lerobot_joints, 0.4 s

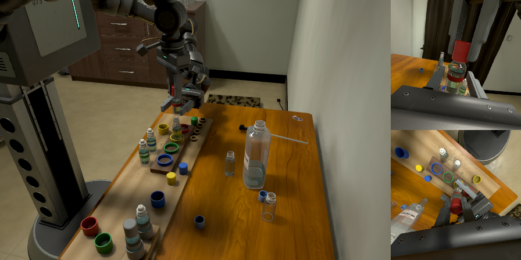R joints 112 -1 -110 94 -68 20 133, 491 -1 217, 0 0 -100, -79 62 0, 25. L joints 61 32 -100 91 10 36 -119, 488 -19 160, -8 -100 5, -100 8 0, 52. Torso joints 705. Base. Camera 794 -728 590, -26 79 -55, 95 31 -2
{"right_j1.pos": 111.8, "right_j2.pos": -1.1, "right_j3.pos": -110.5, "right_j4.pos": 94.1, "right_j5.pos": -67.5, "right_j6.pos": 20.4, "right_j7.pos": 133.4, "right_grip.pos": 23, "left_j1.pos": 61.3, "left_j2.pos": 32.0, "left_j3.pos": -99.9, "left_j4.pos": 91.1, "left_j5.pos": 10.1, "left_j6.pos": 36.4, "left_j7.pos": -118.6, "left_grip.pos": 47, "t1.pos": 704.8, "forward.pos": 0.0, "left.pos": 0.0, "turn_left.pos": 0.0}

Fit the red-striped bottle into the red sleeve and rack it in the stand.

{"right_j1.pos": 114.0, "right_j2.pos": 3.9, "right_j3.pos": -111.3, "right_j4.pos": 100.8, "right_j5.pos": -66.3, "right_j6.pos": 20.1, "right_j7.pos": 125.5, "right_grip.pos": 9, "left_j1.pos": 61.3, "left_j2.pos": 36.6, "left_j3.pos": -100.0, "left_j4.pos": 91.5, "left_j5.pos": 10.2, "left_j6.pos": 40.6, "left_j7.pos": -118.6, "left_grip.pos": 47, "t1.pos": 705.2, "forward.pos": 0.0, "left.pos": 0.0, "turn_left.pos": 0.0}
